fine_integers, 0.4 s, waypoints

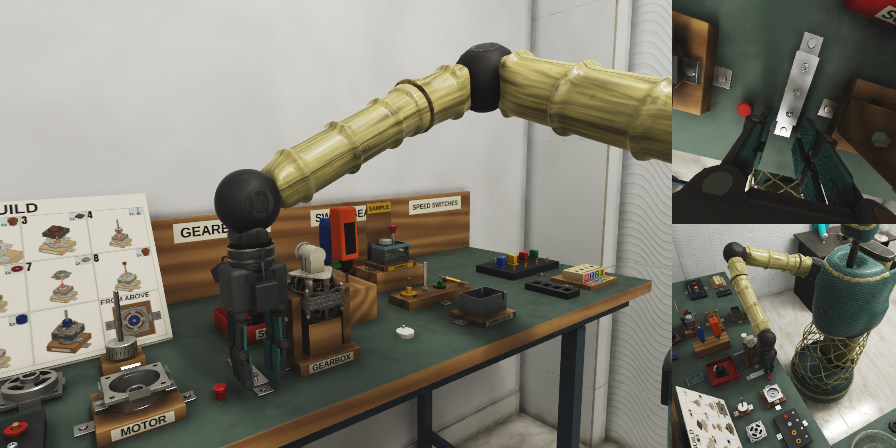R 645 62 37, 0 0 -100, -19 -98 0, 34. Base. Camera 156 366 315, 72 -68 -14, -69 -72 -3
64503,6237,3689,31225,-3017,-58,3413,0,0,0

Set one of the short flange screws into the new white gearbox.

64570,6187,3107,31226,-3021,-49,1809,2,1,2
